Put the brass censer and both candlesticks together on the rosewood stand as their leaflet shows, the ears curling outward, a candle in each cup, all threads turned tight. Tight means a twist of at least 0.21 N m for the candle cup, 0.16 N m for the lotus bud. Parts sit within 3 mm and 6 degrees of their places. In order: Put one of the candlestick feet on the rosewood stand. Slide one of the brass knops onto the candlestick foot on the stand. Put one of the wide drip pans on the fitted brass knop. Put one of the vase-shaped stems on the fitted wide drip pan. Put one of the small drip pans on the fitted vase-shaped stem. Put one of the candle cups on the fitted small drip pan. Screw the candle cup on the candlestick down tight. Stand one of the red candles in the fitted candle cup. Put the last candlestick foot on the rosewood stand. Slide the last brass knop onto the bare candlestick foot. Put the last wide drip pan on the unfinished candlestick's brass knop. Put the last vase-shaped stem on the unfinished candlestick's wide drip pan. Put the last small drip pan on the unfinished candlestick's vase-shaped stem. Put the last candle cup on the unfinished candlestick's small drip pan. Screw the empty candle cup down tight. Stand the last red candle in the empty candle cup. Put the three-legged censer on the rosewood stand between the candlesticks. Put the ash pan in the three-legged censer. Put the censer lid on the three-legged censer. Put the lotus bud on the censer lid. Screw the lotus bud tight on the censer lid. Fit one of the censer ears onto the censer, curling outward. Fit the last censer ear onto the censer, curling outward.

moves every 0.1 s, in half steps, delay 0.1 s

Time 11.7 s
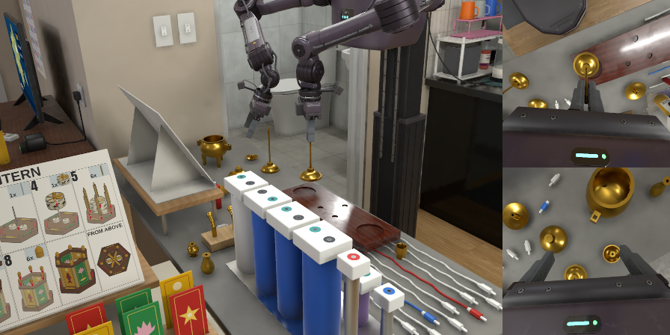C523 R492647679458591497494500600110e499544744 L542632609500600500506500400006e591533563

R504498500
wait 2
R502498500
hold
B502500503
B507502511
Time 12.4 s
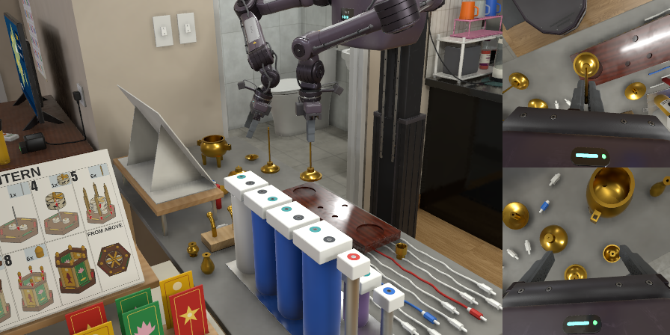C523 R492647679458591497494500600110e499545744 L542632609500600500506500400006e591533563

B515503524
B523505536
B530507547
B536509556
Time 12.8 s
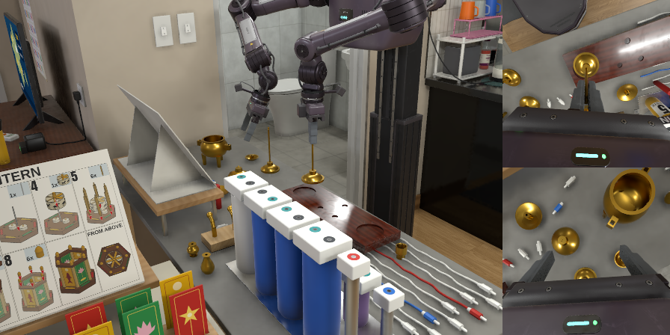C523 R488647667458590494487500599110e491545732 L543632600500600500513500401006e595533557

B540511563
B543512569
B545512572
B545512572
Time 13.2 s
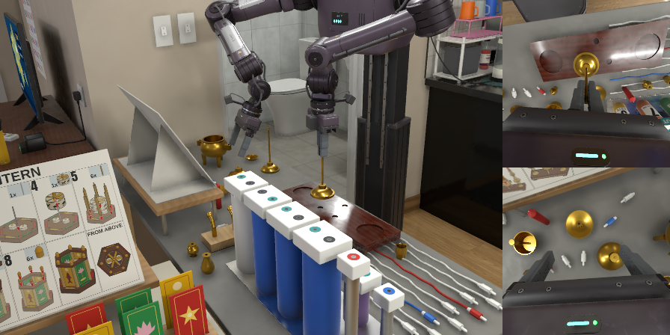C523 R482647629460591487469500595110e473545694 L548633574500600500532500405006e608533542

B544512571
B542511568
B539510562
B534509554
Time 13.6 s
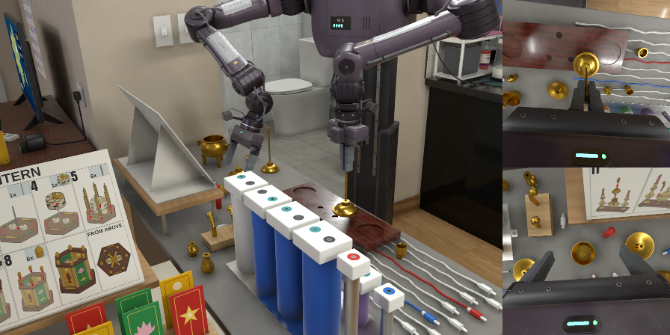C523 R484647586464591478449500586110e461545648 L561633546500600500551500414006e626533528

B528507544
B521505533
B513503521
B505501510
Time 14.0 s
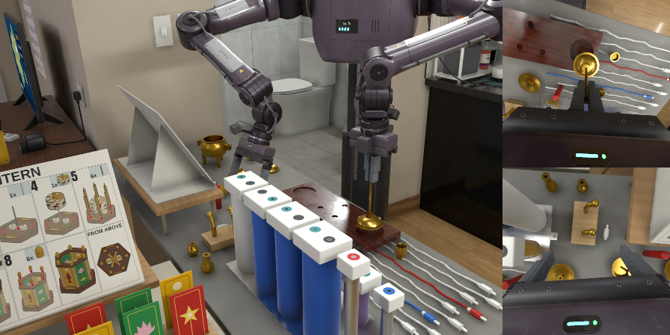C523 R490647559467591474437500578110e459544617 L572633530500600500563500422006e639533521

hold
hold
hold
hold
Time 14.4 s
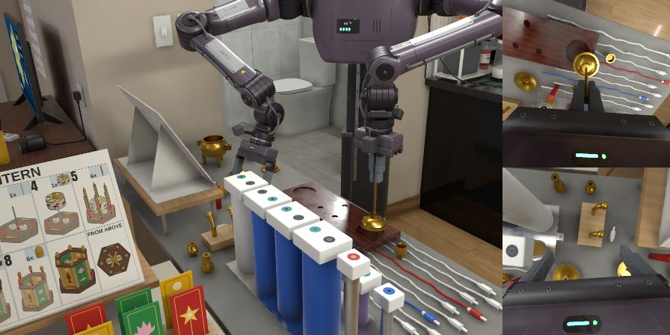C523 R491647557467591473436500577110e459544613 L574632529500600500564500423006e641533521

hold
hold
hold
hold
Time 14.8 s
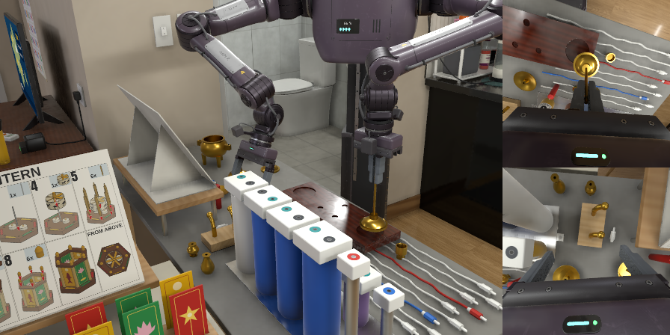C523 R491647556467591473436500577110e459545613 L573633529500600500564500423006e640533521

hold
L502494520
L503496536
L503498542
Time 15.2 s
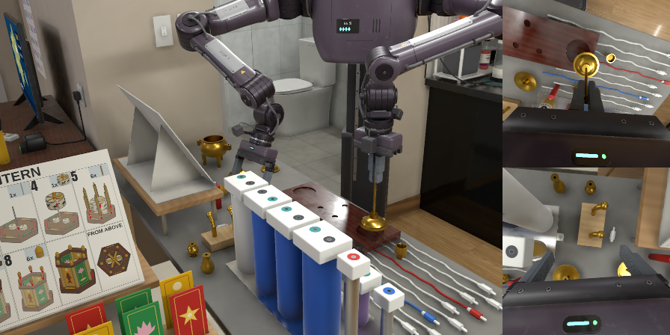C523 R491647556467591473436500577110e459545613 L573632530500600500564500423006e640533521

L503502538
L502512528
L503518516
L503510508
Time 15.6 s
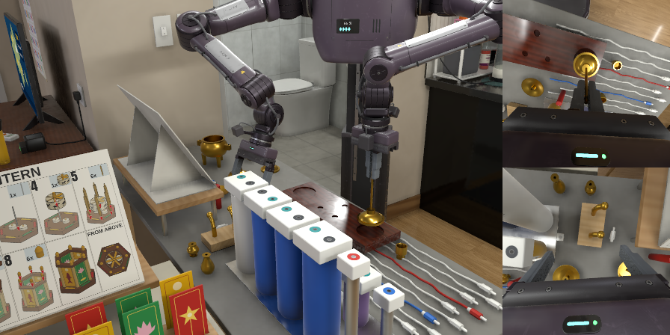C523 R491647556467591473436500577110e459545613 L574634538500600500564500423006e639536521

L502500502
hold
hold
L502498502
L502502502502500498500
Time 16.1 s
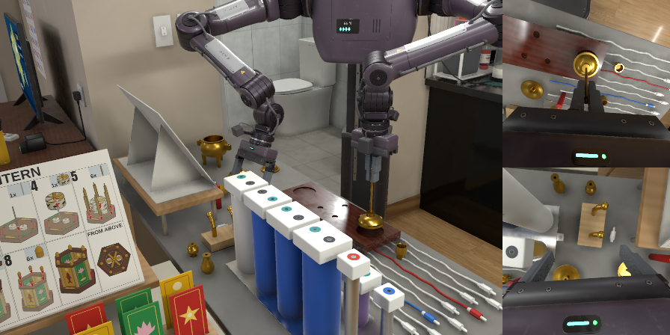C523 R491647556467591473436500577110e459545613 L574636539500600500564500423006e639537521

L504508500
L502512500500500500500
L502516502
L502516502
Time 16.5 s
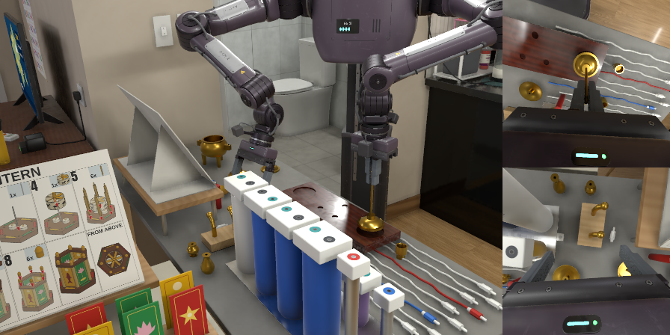C523 R491647556467591473436500577110e459545613 L574639538501600501564500423006e638538521

L502516502
L502514504
L502508504
L502502502
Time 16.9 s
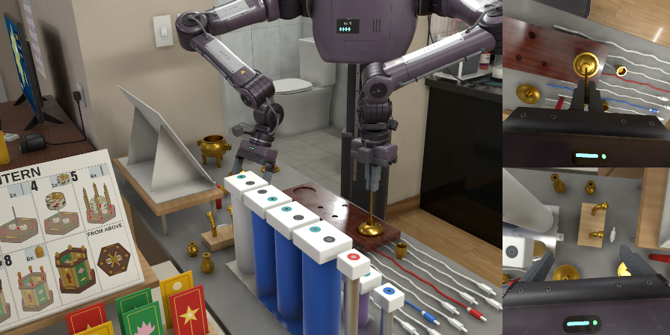C523 R491647556467591473436500577110e459545613 L574643538501600501564500423006e638541522

L502500500
hold
hold
L502500502498500500524
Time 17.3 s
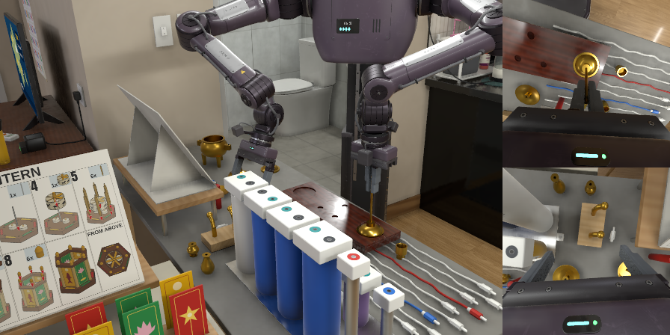C523 R491647556467591473436500577110e459544613 L574644538501600501564500423006e637541522

hold
L502500502500500500500
L502500500
hold
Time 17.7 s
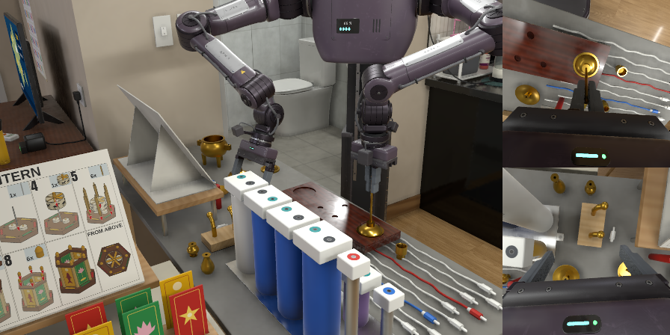C523 R491647556467591473436500577110e459545613 L574644539501600500564500423006e637541522

hold
hold
hold
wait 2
L502476502e502480496
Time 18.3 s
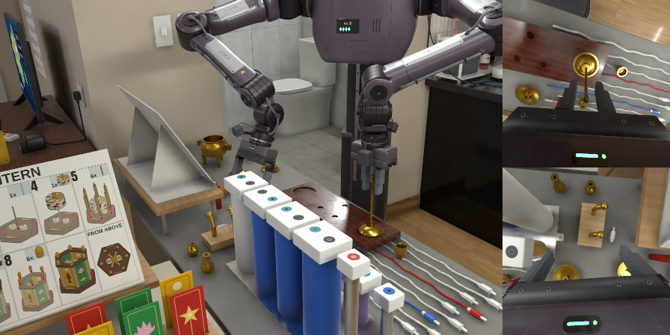C523 R491647556467591473436500577110e459545613 L574644538501600500564500423030e637542522

L502452502
L502430500
L500420500500504500526
L496430494502518498500e492452497
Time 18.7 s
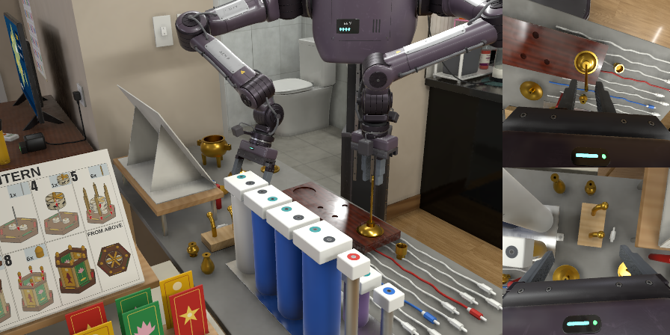C523 R491647556467591473436500577110e459545613 L574635538500600500564500423030e639536521

Re502500496 L489450489504534496500e472440498
L483474483504548494500e460452499
L480492482503556492500e450462502
L478498478503562492500e438460507
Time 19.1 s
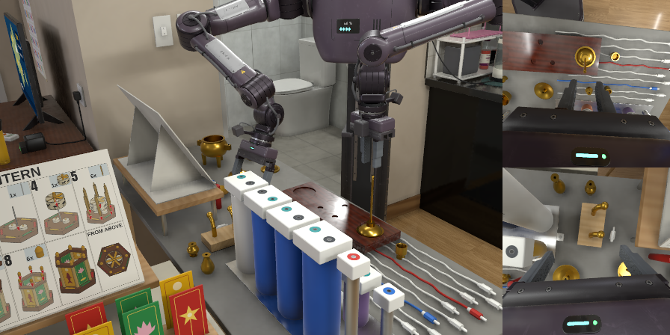C523 R491647556467591473436500577110e459545613 L571624536503600502544500410037e635525521

L478498476501564492500e441468509
L480502476499566492500e443482511
L482506477499566490500e443486513
L482510479497566490500
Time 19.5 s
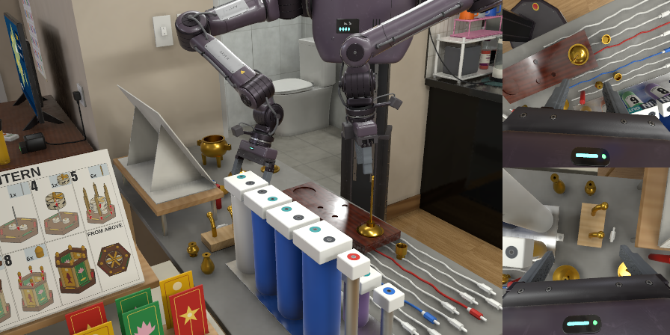C523 R491647556467591473436500577110e459544613 L566624530511599500497500400056e622518522

L484514479495566492500
L486518479495566492500e459506511
L487522483495566492500
L489526485494566495500
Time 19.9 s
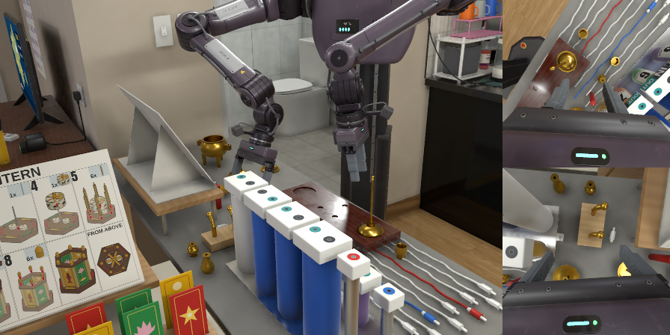C523 R491647556468591473436500577110e459544613 L562627525516598491449500414056e612517525

L491528485492568495500
L491530487492566495500e486522503
L487532489492566497500e505542494
L489532487492566497500e507538493
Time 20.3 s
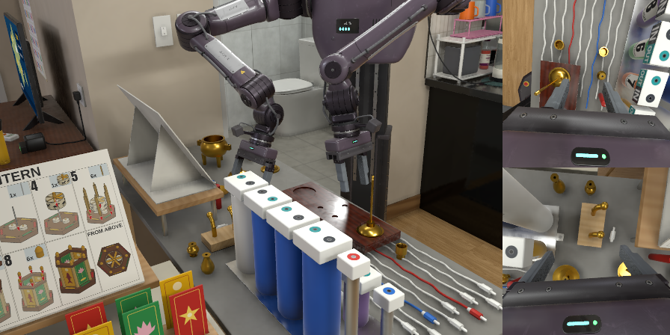C523 R491647556467591473436500577110e459545613 L559634522513597478413500450056e606519527

L489532487490566499500e506524496
L487532489490566501500e515528491
L485532491490566501500e531540489
L485534491492568503500e547546486
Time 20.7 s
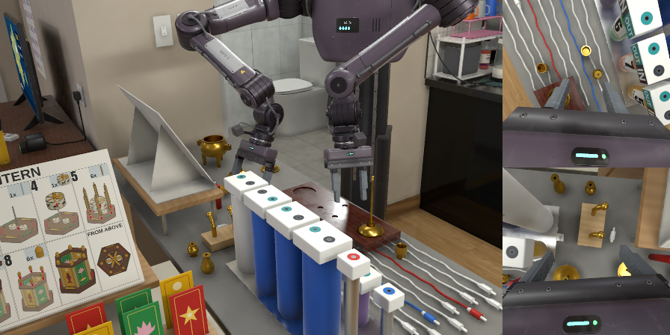C523 R491647556467591473436500577110e459544613 L555641519500595468400500499056e609526525

L485532491492568505500e557542485
L485532491490566505500e557544489
L485532493491566507500e560544493
L483530493493566507500e560538495
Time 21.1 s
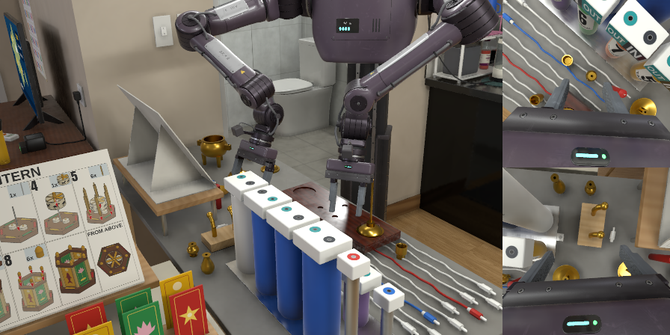C523 R491647556467591473436500577110e459544613 L552649517482592466412500548056e620536522

L484530495495568508500e558538499
L484530495495568508500e548540504
L486532497495566510500e533534505
L488536497497560510500e519536509
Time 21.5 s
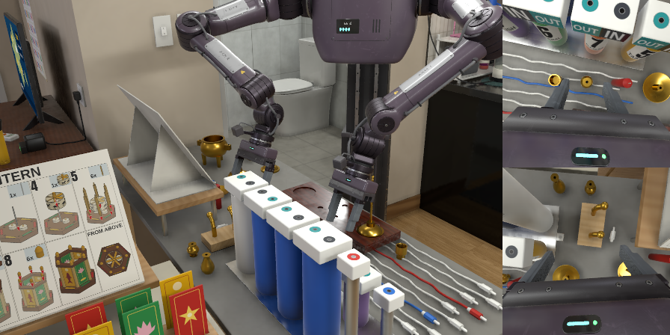C523 R491647556467591473436500577110e459545613 L548656515463590476447500584056e632544522

L490542499499552508500e511544513
L494544502498534506500e499544514
L498540502500516504500e487532511
L500524502
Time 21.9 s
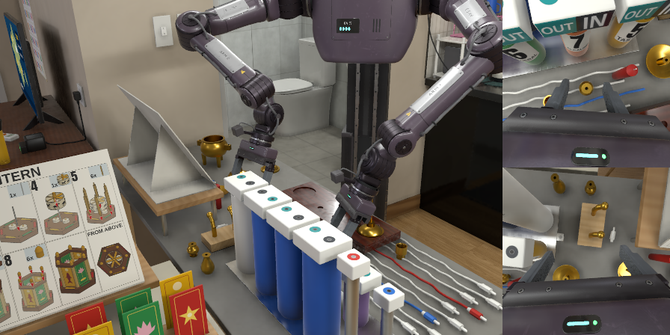C523 R491647556467591473436500577110e459544613 L545665514452587490481500598056e634552525

hold
hold
hold
L504498502
L504502504
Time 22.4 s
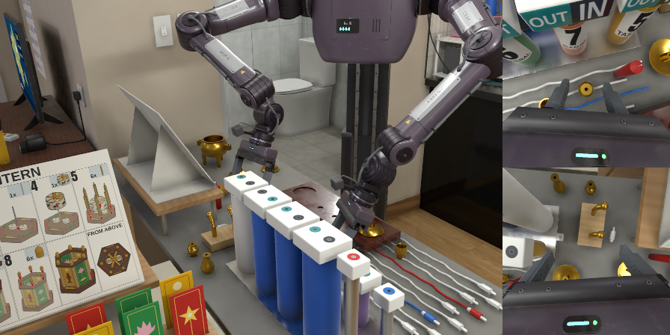C523 R491647556467591473436500577110e459544613 L545669514451587492483499599056e633554526

L502520504498500500500
L502540504
L502544504e489542519
L502540504500500500460e494542521
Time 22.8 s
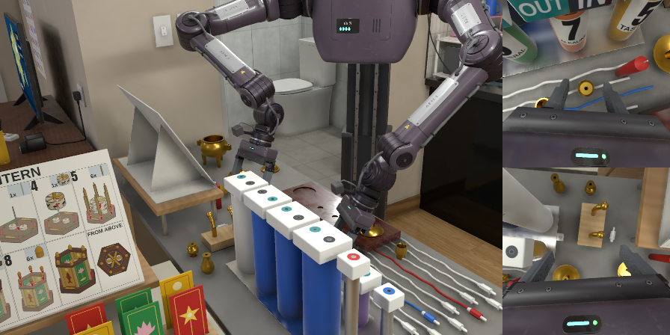C523 R491647556467591473436500577110e459544613 L545673515451587491483500599056e631558527

L504526502500500500460e493528515
L502510500500500500460
L502502502
L502500502500500500460
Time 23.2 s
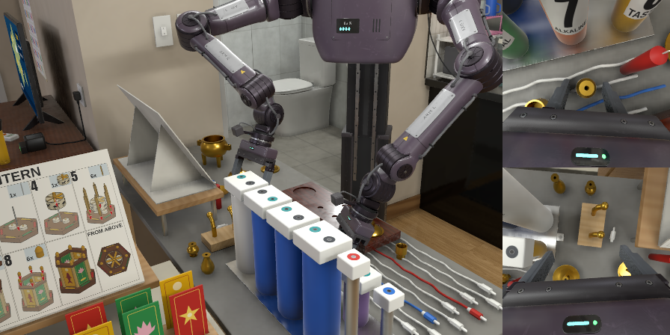C523 R491647556467591473436500577110e459544613 L545680515451587492483500599046e631563530

L502498502500500500468
hold
hold
hold
L502476502
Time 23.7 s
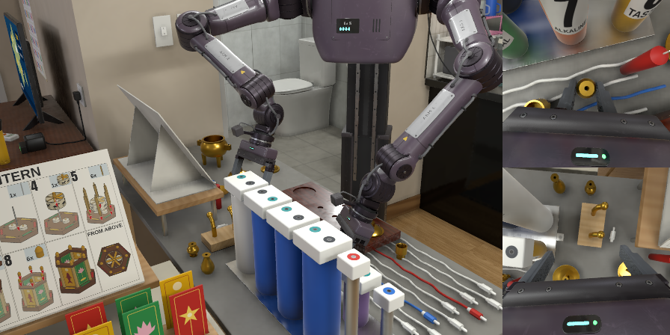C523 R491647556467591473436500577110e459544613 L545680515451587492483500599031e631563530

L504450502
L510422505500502502500
L519404513500506502500
L527396516500510500500
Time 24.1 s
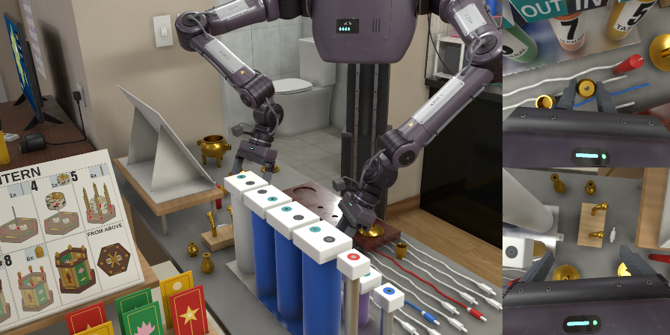C523 R491647556468591473436500577110e459544613 L547667516451587492484500599031e636557527

L534396519500512500500
L536398523500512500500
L536400523500512500500
L536400523500512500500e550434502
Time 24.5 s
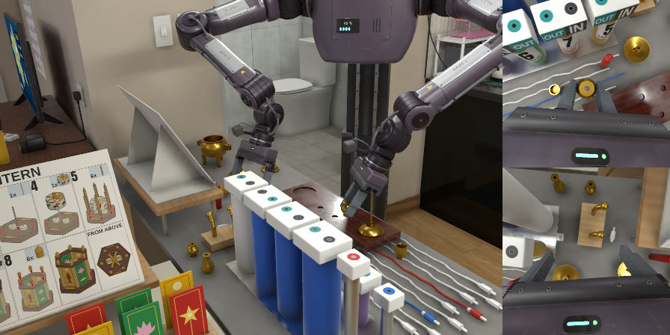C523 R491647556467591473436500577110e459544613 L554645520450587496492501600031e649542523

L536406523502512500500
L542422525502510500500
L548440528500510500500
L557462534500510500500
